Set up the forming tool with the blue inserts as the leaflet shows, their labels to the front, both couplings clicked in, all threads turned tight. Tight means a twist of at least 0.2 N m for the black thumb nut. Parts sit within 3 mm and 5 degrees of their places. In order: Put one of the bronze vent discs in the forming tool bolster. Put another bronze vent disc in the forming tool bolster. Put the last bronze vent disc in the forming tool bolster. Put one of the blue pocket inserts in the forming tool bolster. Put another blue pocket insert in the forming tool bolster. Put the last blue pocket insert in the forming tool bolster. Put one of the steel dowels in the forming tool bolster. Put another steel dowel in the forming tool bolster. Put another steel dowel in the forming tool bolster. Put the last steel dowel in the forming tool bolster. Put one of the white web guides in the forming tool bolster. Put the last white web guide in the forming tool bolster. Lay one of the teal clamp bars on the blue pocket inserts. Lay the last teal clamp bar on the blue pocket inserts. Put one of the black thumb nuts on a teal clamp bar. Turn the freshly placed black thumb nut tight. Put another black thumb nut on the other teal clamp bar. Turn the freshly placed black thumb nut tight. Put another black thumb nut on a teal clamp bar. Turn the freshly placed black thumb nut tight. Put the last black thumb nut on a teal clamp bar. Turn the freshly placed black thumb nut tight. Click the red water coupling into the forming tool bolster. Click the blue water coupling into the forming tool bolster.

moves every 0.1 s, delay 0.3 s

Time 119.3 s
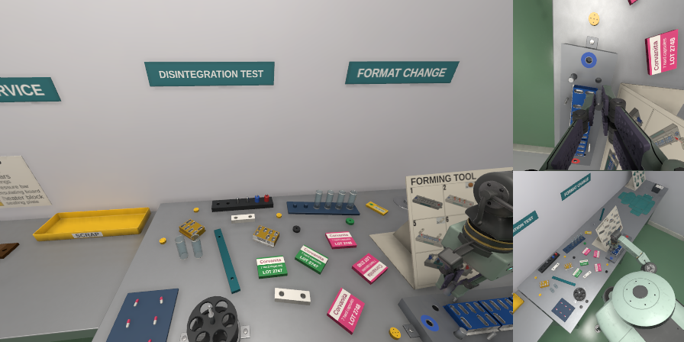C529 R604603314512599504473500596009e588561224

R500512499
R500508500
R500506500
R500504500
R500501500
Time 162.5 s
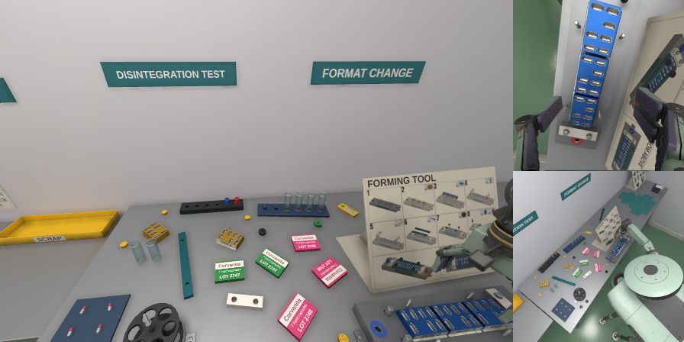C529 R610606314501600501464500593101e589561228

R431500505500479501500
R430500505500479501500
R431500505500479501500e502495519
R431501505500479501500e502493525
R430501505499479501500e502492532
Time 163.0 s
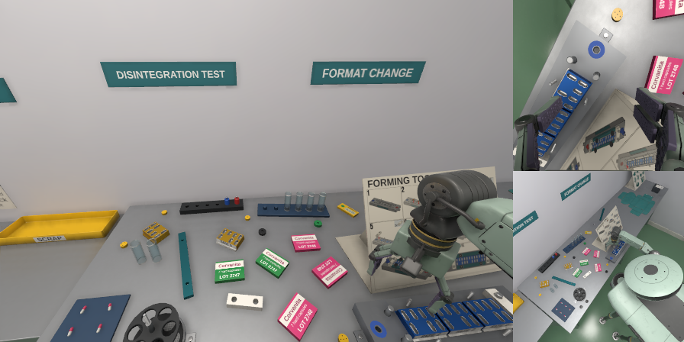C529 R579606316501600500436501577101e589560228

R429500504499479502500
R430500505500480502500
R431500505500481501500
R429500505500481501500e490486557
R429500505500482501500e485484559
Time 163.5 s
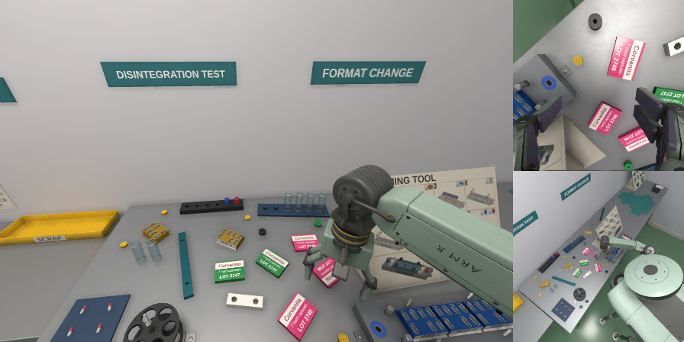C529 R540606318501600500411501546101e589557242

R433500504500485501500
R438500504500487501500e480502564
R449500503500490502500e481508555
R462500503500493502500
R481500501
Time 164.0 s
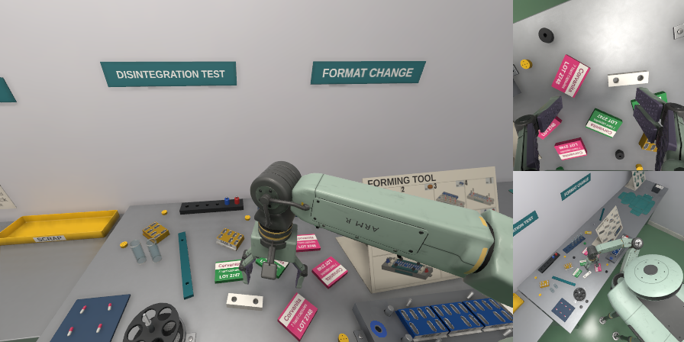C529 R506606320501600500402501518101e583549270

hold
R499500501
R500500501
hold
hold
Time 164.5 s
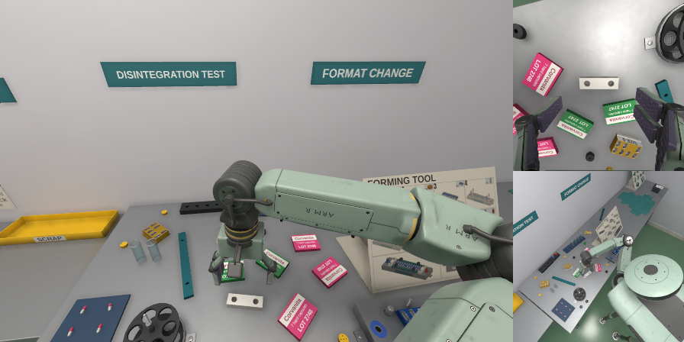C529 R493607321500600500400500510101e576550287

R500517499
R500534498
R500542498
R500538499
R500532500
R500525500
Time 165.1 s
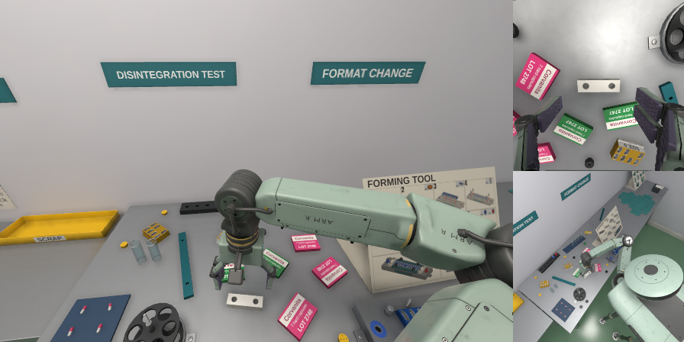C529 R493613321500600500400500510101e577553287

R500516500
R500510500
R500505500
R500503500
hold
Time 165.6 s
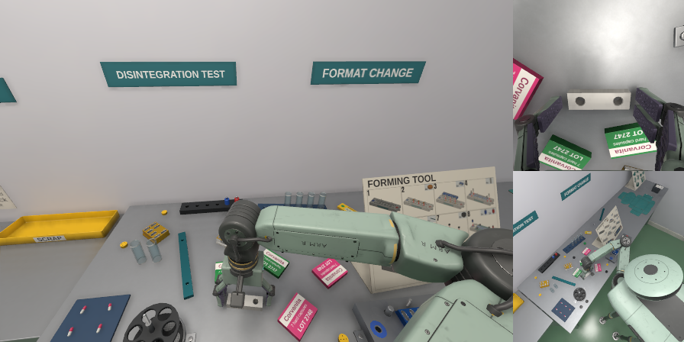C529 R493628320500600500400500510101e578559290

hold
R500500500500499500481
hold
R500500500500500500500
hold
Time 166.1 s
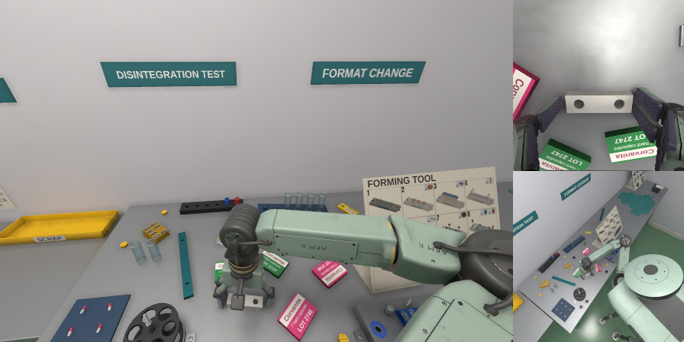C529 R493630320500600500400500510101e578560290

hold
hold
hold
hold
R500487500
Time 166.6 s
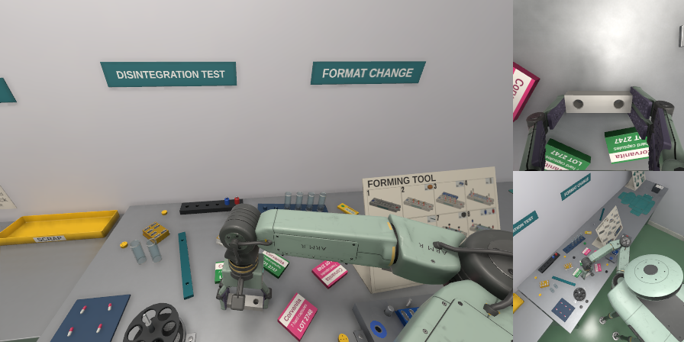C529 R493630320500600500400500509087e578560290

R501472500500501500500
R506457499500505500500
R515454497500510500500
R533462494499517500500
R550475491499523500500
R561487488499528500500e522501431
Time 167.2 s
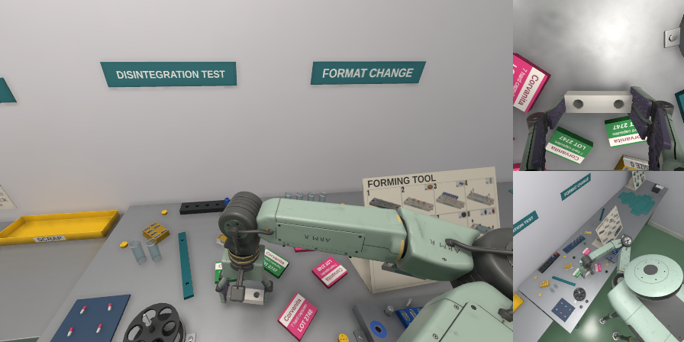C529 R493622320500600500401500510087e578556287

R563495488500530499500e517503430
R563499488500532499500e511505431
R563501488499532499500e506506436
R563501488499533499500e501505441
R564500488500533499500e497504444
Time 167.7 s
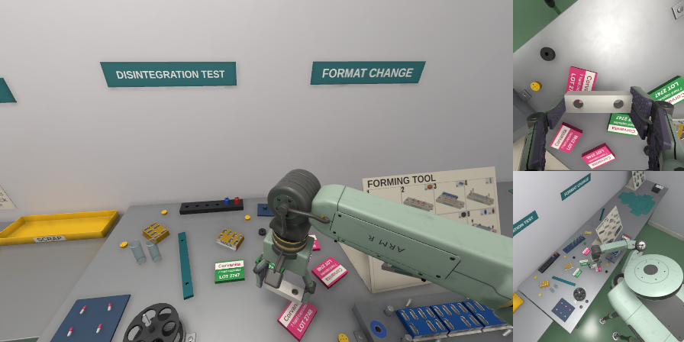C529 R518608316499600500414499550087e588554258

R563500488500532499500e494503451
R562500489500530499500e492501459
R559501489499527499500
R554500490500522499500
R543500492500515499500
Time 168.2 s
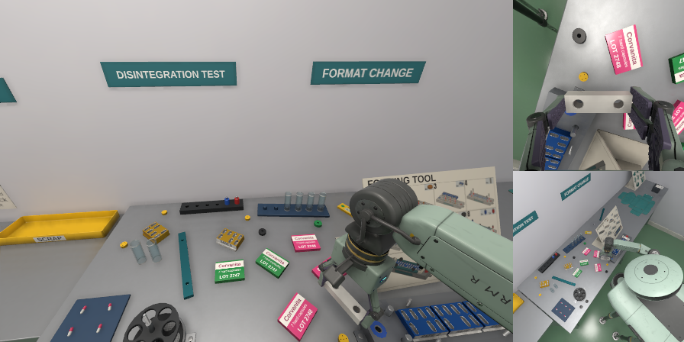C529 R550608310499600500454499589087e588557228

R532500494500510499500
R516500498500505500500
R506500500
R501500500
hold
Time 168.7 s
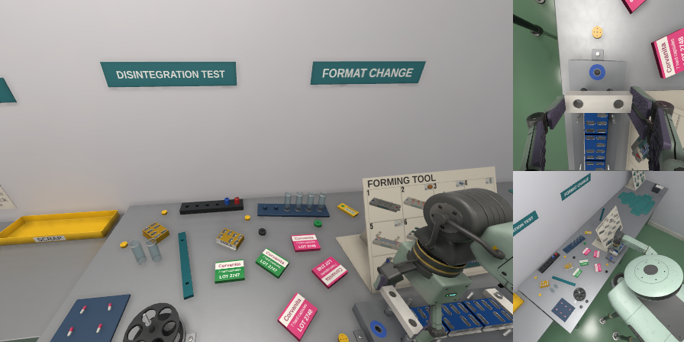C529 R574608305500600500488500599087e585559216

R500502500
R499511500
R499520500
R499519500
R500513500
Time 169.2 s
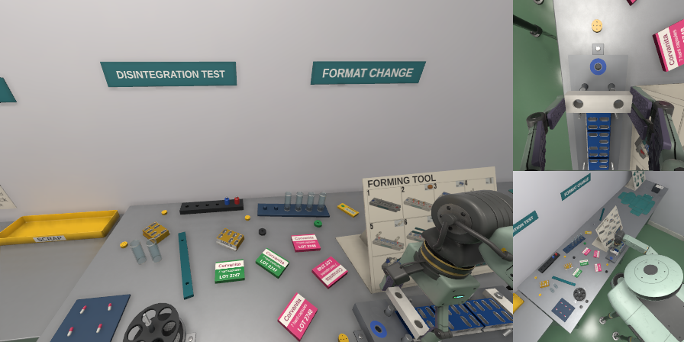C529 R576609305500600500490500599087e585559216

R500509500
R500509500
R500511500
R500515501500499499500
R500513501
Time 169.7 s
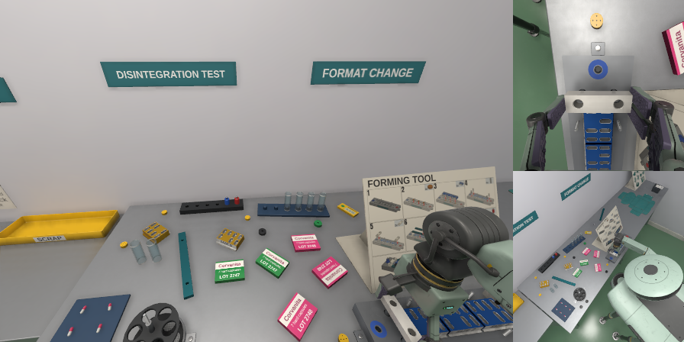C529 R576617305499600500490500599087e586563215

R500508501
R500505500
hold
R500501500
hold
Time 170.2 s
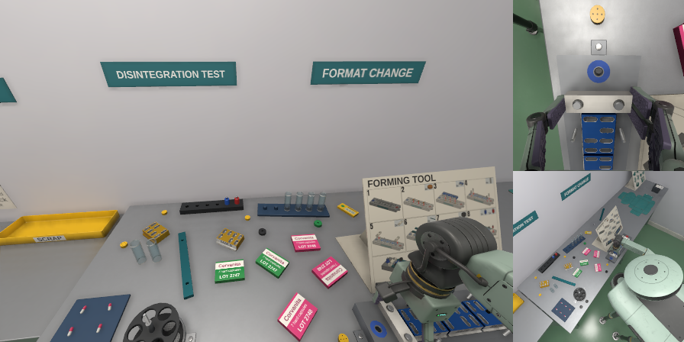C529 R576622305500600500489500599087e587565215

hold
R500500500500500500510
hold
hold
hold
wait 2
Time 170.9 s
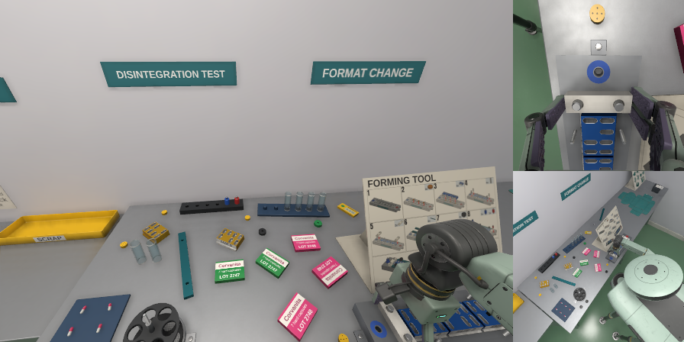C529 R576622305500600500489500599093e587566215

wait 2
R500485500
R497470501500499500460
R481462506500493500460
R462466511499486501460
R446478516499479500460
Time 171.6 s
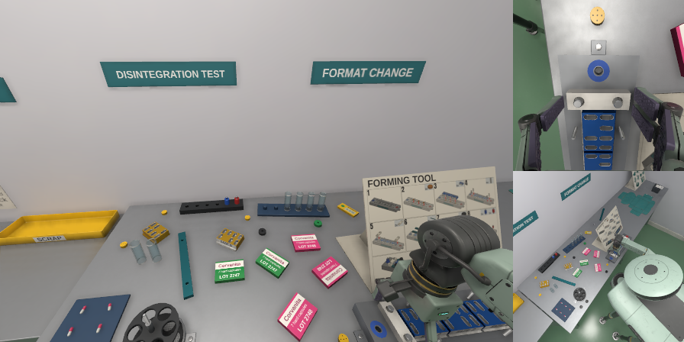C529 R576618305500600500489500599097e586565215

R436490518500475500460e506487540
R431497520500473500463e506488548
R430500520500471501500e504491557
R431501520500469501500e502494562
R432501519500468501500e497494566
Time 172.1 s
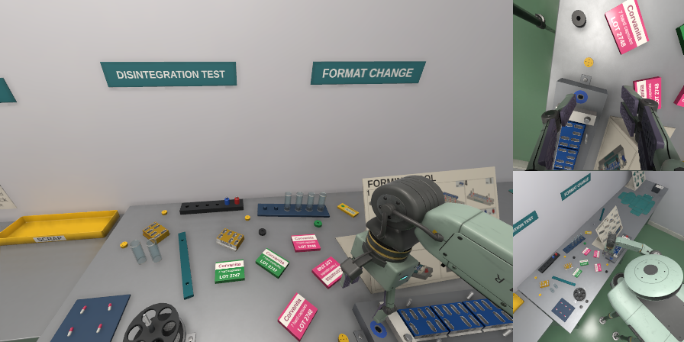C529 R556607311501600500463500593066e588557227

R431500519500467501500e491495572
R431500520500467501500e484495574
R430500521500466501500e476494576
R432501520500467501500
R432500520500467501500
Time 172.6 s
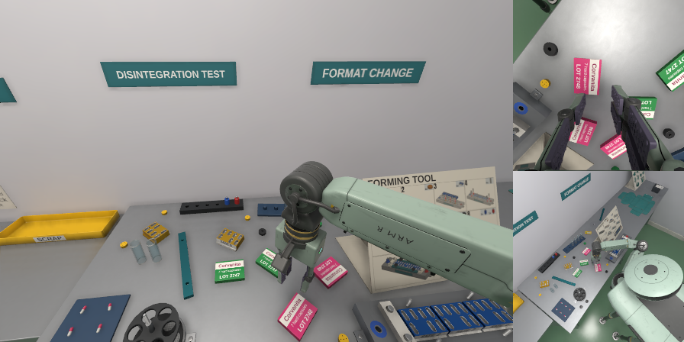C529 R518606321501600500417501556038e587552259

R432501520500468501500
R431500520501470501500
R432501520501472501500
R433500519500475501500
R438501518500479501500e446501539
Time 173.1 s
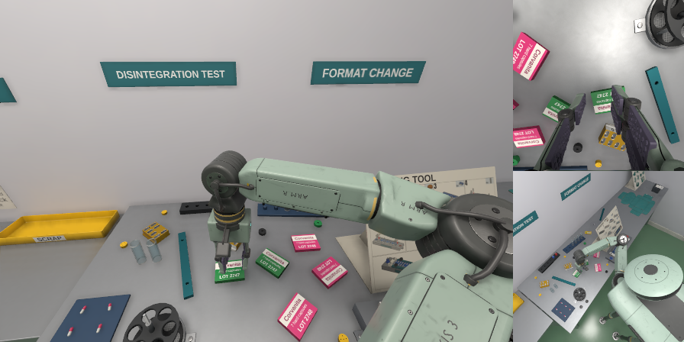C529 R483606331501600499400501502038e569550296

R450501515501484501500
R464500511501489501500
R482500506
hold
hold
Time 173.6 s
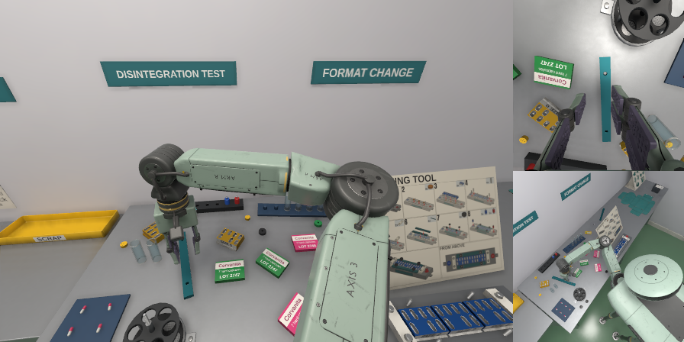C529 R455606339501600499406500466038e542550319

R501500501
R500500501
hold
R500500501500499500500
R500500501
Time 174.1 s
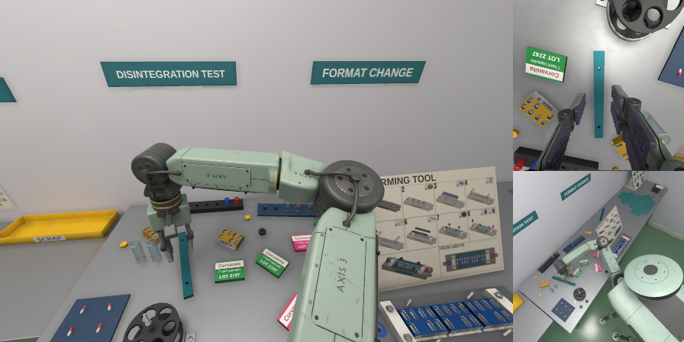C529 R450606340500600500407500462038e538550322

hold
hold
R496507510
R492514519
R489518524
R490519522500501500500
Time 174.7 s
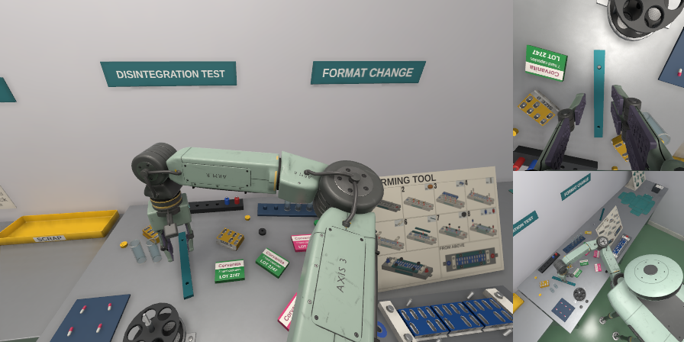C529 R450606341500600500408500462038e538551322

R494526514
R498533506
R500532500
R500525499
R500517500
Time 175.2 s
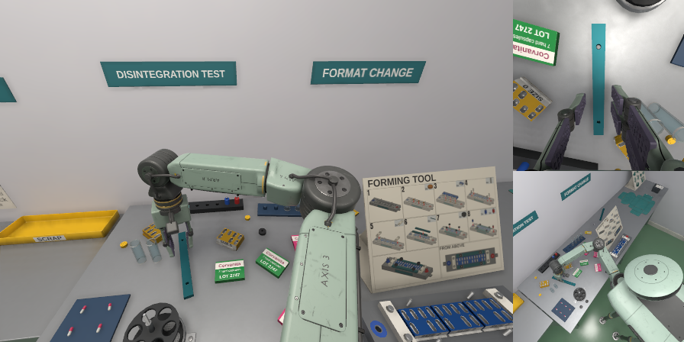C529 R446616350500600499407500463038e532556326

R500511500
R500505500
R500502500
R500501500
R500501500500500500480
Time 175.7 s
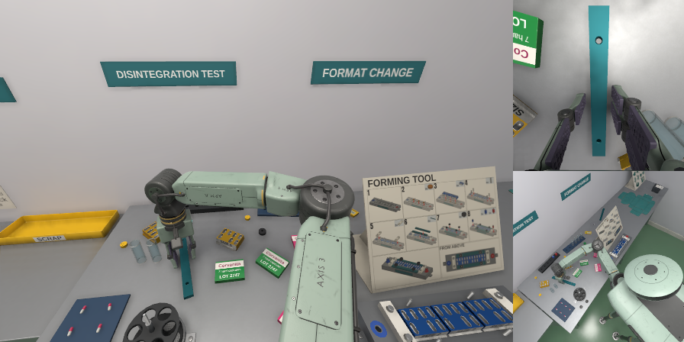C529 R446627350500600500407500463038e533562327

hold
hold
hold
hold
hold
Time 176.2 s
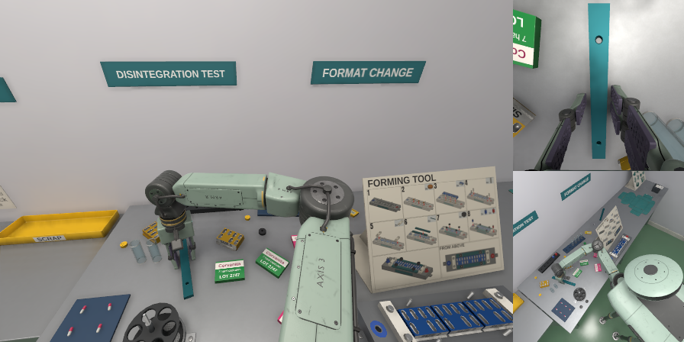C529 R446628350500600500407500463033e533562328

hold
R500500500500500500493
R500500500500500500504
hold
hold
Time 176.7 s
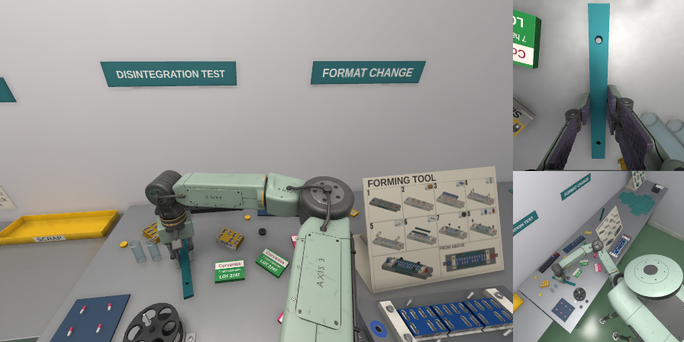C529 R446628350500600500407500462023e533562328

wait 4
R500500499
hold
hold
hold
R500485500
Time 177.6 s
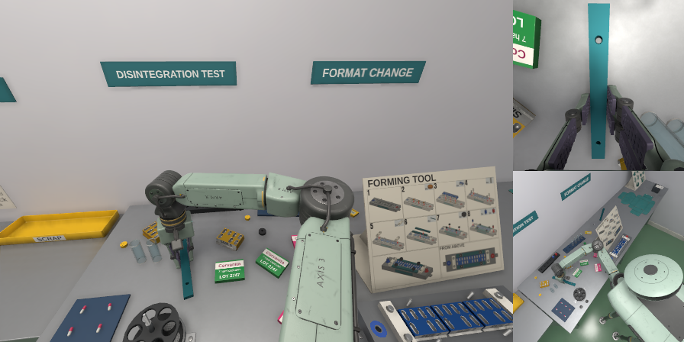C529 R446628350500600500407500462023e533562328

R500469500
R500451500
R501442499
R506439498500501500500
R515444495500504500500
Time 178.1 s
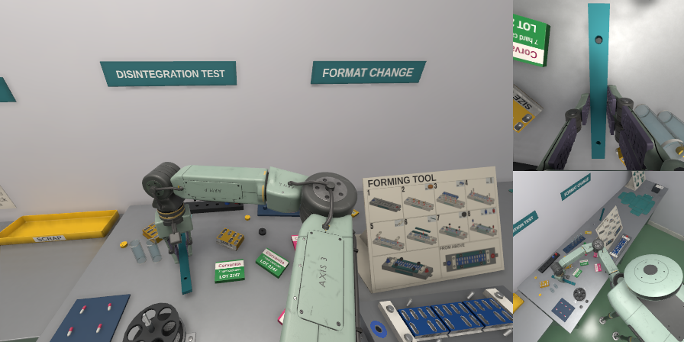C529 R446622350500600500407500463023e533559327

R535464489500508500500e529479478
R553486483500513500500
R564499480500516500500
R567501478499518499500
R565501478499519499500
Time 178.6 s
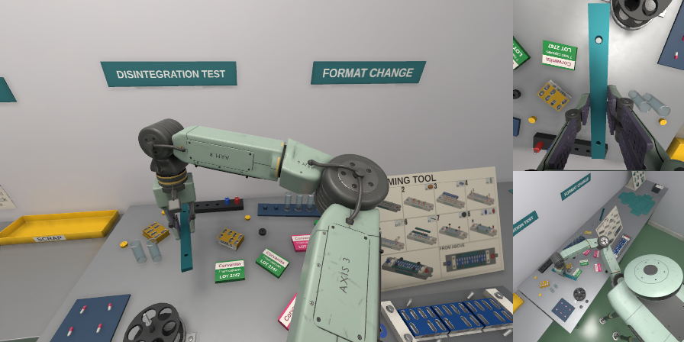C529 R455596347500600500405500469023e538547320

R565501478499521499500
R566501478499522500500e547502444
R567501478499523500500
R565501479499523499500
R564501479499524499500
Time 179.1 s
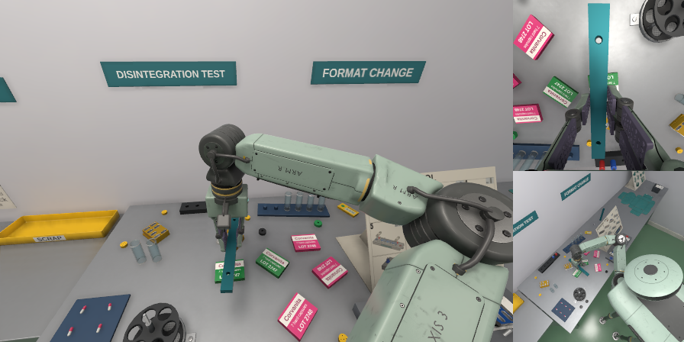C529 R488596336500600501400500503023e566547299

R566501478499525500500
R565500478500525500500e521510434
R565500479500525499500e514508435
R566500479500525499500e508508438
R565500479499525499500e505510442
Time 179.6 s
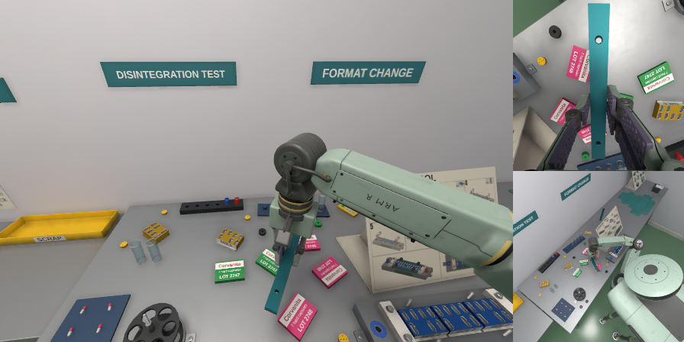C529 R518596326499600500408499539023e585551268

R565500479499525500500e501509446
R565501478499524500500e493497446
R565501479500523499500e488490450
R566500478500522499500e488493458
R565499479500521499500
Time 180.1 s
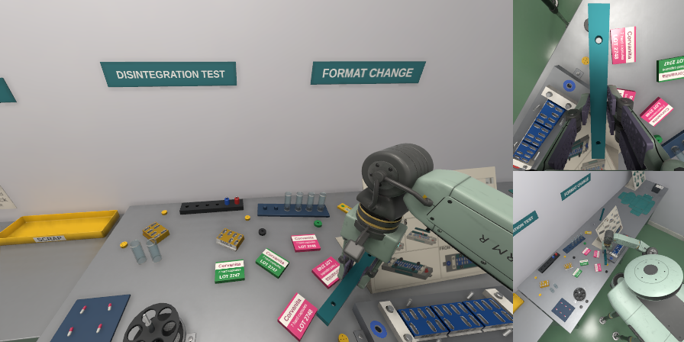C529 R551596316499600500433500574023e589556237

R565500479500520499500
R563502480500519499500
R557509481500517499500
R548517485500514499500
R529525491500511499500
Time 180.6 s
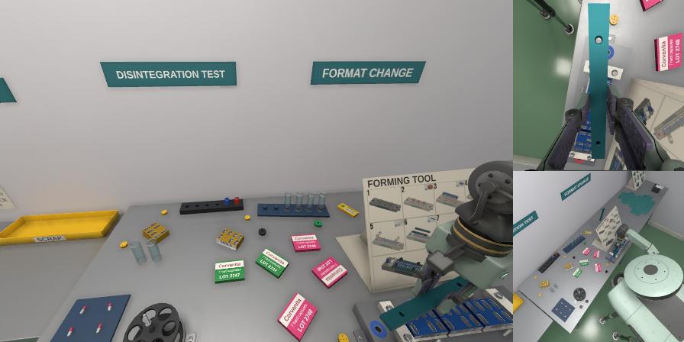C529 R587596304500600500469500595023e584555217

R512527497500507500500
R502518501
R500507501500501500500
hold
hold
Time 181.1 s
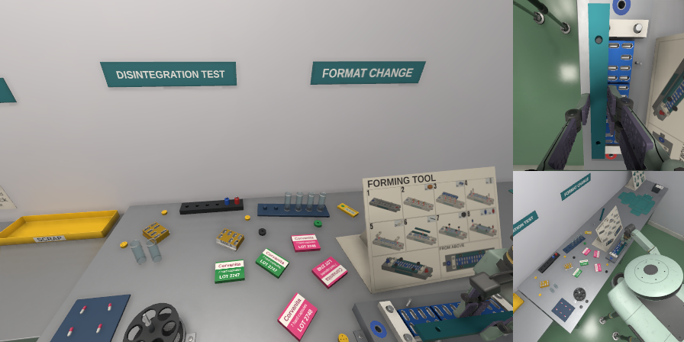C529 R603605298500600500488500599023e584561212

R514507502
R527515503
R523520503
R509518501500500499500
R501513500
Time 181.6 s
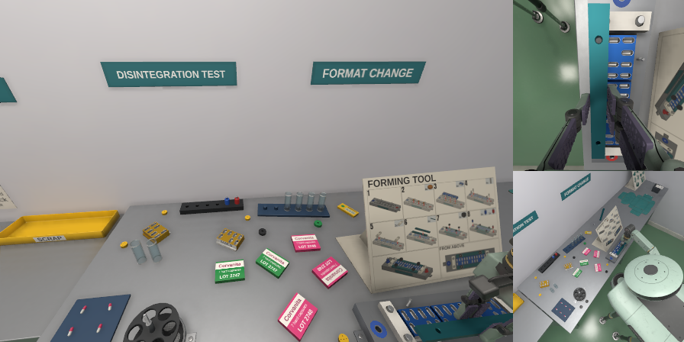C529 R605607299500600500489500599023e585562212

R500509500
R500508500
R500508500
R500506500
hold
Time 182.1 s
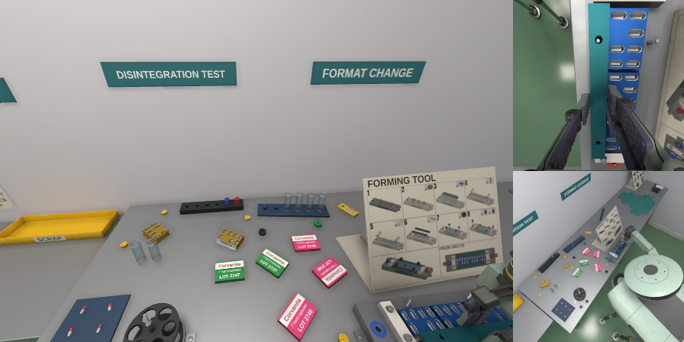C529 R611615299500600500489500599023e586567213

hold
R499500500
hold
hold
R500500500500500500510
hold
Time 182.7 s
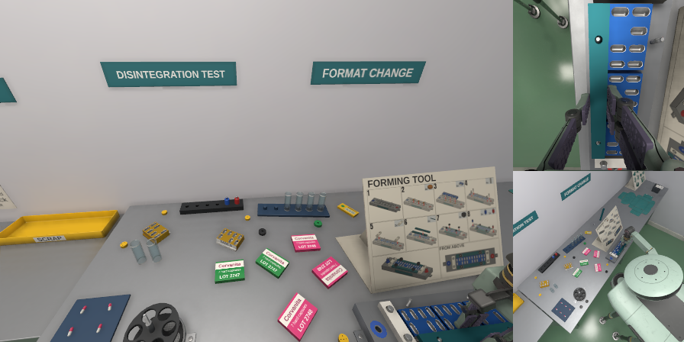C529 R611618299500600500489500599023e586568213

hold
hold
hold
hold
R500486500500500500504
